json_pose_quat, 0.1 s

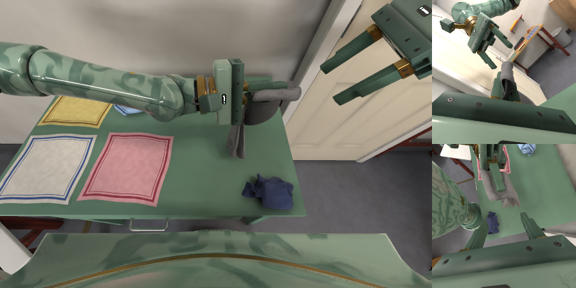R 393 -208 1111, 3 57 -82, 100 -4 0, 70. L 398 -118 1084, 9 -100 1, -39 -5 -92, 7. Base. Head 0 60. Camera 154 0 1303, 50 0 -87, 0 -100 0
{"right": {"position": [0.393, -0.208, 1.111], "rotation": [0.207, -0.690, -0.659, -0.216], "gripper": 0.070}, "left": {"position": [0.398, -0.118, 1.084], "rotation": [0.111, 0.168, -0.682, 0.703], "gripper": 0.007}, "base": [0.000, 0.000, 0.000], "head": [0.001, 1.047]}

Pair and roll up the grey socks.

{"right": {"position": [0.392, -0.208, 1.111]}, "left": {"position": [0.398, -0.118, 1.083], "rotation": [0.041, 0.098, -0.695, 0.711], "gripper": 0.000}}
